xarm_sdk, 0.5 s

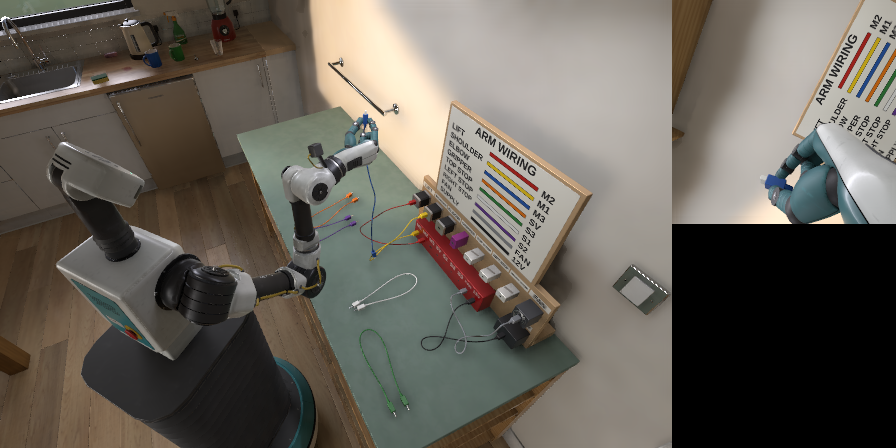R 529 -316 565, 92 28 25, 30 -95 -2, 1, tips 16 35 124, 16 56 125, 7 46 63, -10 43 56, -22 42 51. Base. Camera -207 -639 1039, 60 35 -72, 45 -89 -6
arm.set_servo_cartesian([528.8, -316.3, 564.8, -4.4, -75.2, -158.5])
arm.set_gripper_position(10)
arm.move_thumb(16.3, 34.7, 123.6)
arm.move_index(16.1, 56.1, 125.1)
arm.move_middle(6.7, 45.6, 62.7)
arm.move_ring(-10.0, 43.3, 55.7)
arm.move_little(-22.0, 41.7, 50.9)
base.move(0.0, 0.0, 0.0)

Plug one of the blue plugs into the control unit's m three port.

arm.set_servo_cartesian([508.0, -231.8, 566.0, 3.1, -72.1, -131.4])
arm.set_gripper_position(0)
arm.move_thumb(19.3, 63.2, 110.7)
arm.move_index(22.0, 28.2, 110.2)
arm.move_middle(6.6, 45.2, 62.1)
arm.move_ring(-10.2, 43.2, 55.4)
arm.move_little(-21.3, 41.0, 51.7)
base.move(-0.1, -0.1, 0.0)
